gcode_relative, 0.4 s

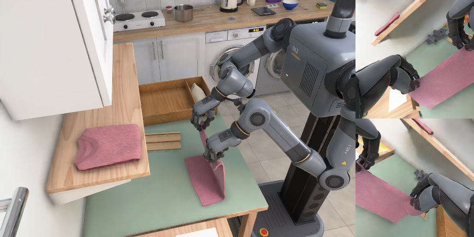R 492 -8 1029, 5 4 -100, 100 0 5, 0, tips 17 41 122, 25 59 124, 6 56 123, -14 43 56. L 487 155 1027, 5 -4 -100, -100 -2 -5, 1, tips 17 -39 123, 24 -57 125, 6 -56 123, -14 -43 56. Base. Camera 686 715 1699, -10 -76 -64, -98 17 -5

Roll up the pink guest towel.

T1 G91 G1 X-30.7 Y-0.2 Z-36.8 A0.0 B2.0 C0.0 S0.0
T2 G91 G1 X-31.9 Y0.2 Z-35.5 A0.1 B2.5 C0.3 S0.0
